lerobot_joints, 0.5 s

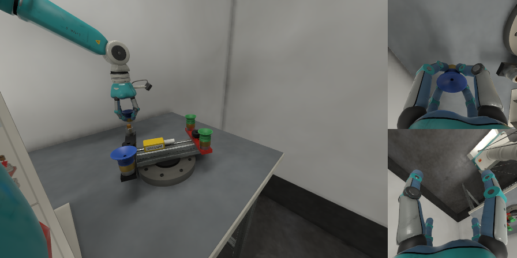R joints 95 66 -68 85 -75 105 132, 492 -310 360, 0 0 -100, 0 100 0, 126, tips 0 -73 123, 72 0 123, 0 72 123, -72 0 123. L joints 62 99 -88 95 -78 61 -62, 364 585 100, 1 1 -100, 37 -93 -1, 23, tips 0 18 123, 19 0 123, 0 -18 123, -19 0 123. Torso joints 511. Base. Head 41 25. Camera 145 61 288, 68 60 -43, 66 -75 0
{"right_j1.pos": 95.0, "right_j2.pos": 66.0, "right_j3.pos": -67.6, "right_j4.pos": 84.8, "right_j5.pos": -74.9, "right_j6.pos": 105.1, "right_j7.pos": 132.0, "right_grip.pos": 100, "right_thumb_x.pos": 0.0, "right_thumb_y.pos": -72.6, "right_thumb_z.pos": 123.2, "right_index_x.pos": 72.4, "right_index_y.pos": 0.0, "right_index_z.pos": 123.3, "right_middle_x.pos": 0.0, "right_middle_y.pos": 72.4, "right_middle_z.pos": 123.3, "right_ring_x.pos": -72.4, "right_ring_y.pos": 0.0, "right_ring_z.pos": 123.3, "left_j1.pos": 61.6, "left_j2.pos": 99.2, "left_j3.pos": -87.6, "left_j4.pos": 95.0, "left_j5.pos": -78.4, "left_j6.pos": 61.0, "left_j7.pos": -62.4, "left_grip.pos": 18, "left_thumb_x.pos": 0.0, "left_thumb_y.pos": 18.0, "left_thumb_z.pos": 123.0, "left_index_x.pos": 19.0, "left_index_y.pos": 0.0, "left_index_z.pos": 123.5, "left_middle_x.pos": 0.0, "left_middle_y.pos": -18.4, "left_middle_z.pos": 123.3, "left_ring_x.pos": -18.5, "left_ring_y.pos": 0.0, "left_ring_z.pos": 122.5, "t1.pos": 511.4, "forward.pos": 0.0, "left.pos": 0.0, "turn_left.pos": 0.0, "pan.pos": 41.4, "tilt.pos": 25.2}

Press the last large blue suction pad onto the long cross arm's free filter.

{"right_j1.pos": 95.1, "right_j2.pos": 66.0, "right_j3.pos": -67.5, "right_j4.pos": 84.8, "right_j5.pos": -75.0, "right_j6.pos": 105.0, "right_j7.pos": 132.0, "right_grip.pos": 100, "right_thumb_x.pos": 0.0, "right_thumb_y.pos": -72.5, "right_thumb_z.pos": 123.2, "right_index_x.pos": 72.3, "right_index_y.pos": 0.0, "right_index_z.pos": 123.3, "right_middle_x.pos": 0.0, "right_middle_y.pos": 72.3, "right_middle_z.pos": 123.3, "right_ring_x.pos": -72.3, "right_ring_y.pos": 0.0, "right_ring_z.pos": 123.3, "left_j1.pos": 64.9, "left_j2.pos": 110.3, "left_j3.pos": -82.8, "left_j4.pos": 122.2, "left_j5.pos": -83.0, "left_j6.pos": 65.8, "left_j7.pos": -43.5, "left_grip.pos": 6, "left_thumb_x.pos": 0.0, "left_thumb_y.pos": 11.1, "left_thumb_z.pos": 119.8, "left_index_x.pos": 7.1, "left_index_y.pos": 0.0, "left_index_z.pos": 118.5, "left_middle_x.pos": 0.0, "left_middle_y.pos": -7.5, "left_middle_z.pos": 119.2, "left_ring_x.pos": -9.7, "left_ring_y.pos": 0.0, "left_ring_z.pos": 119.3, "t1.pos": 511.4, "forward.pos": 0.1, "left.pos": 0.0, "turn_left.pos": 0.0, "pan.pos": 41.4, "tilt.pos": 25.2}
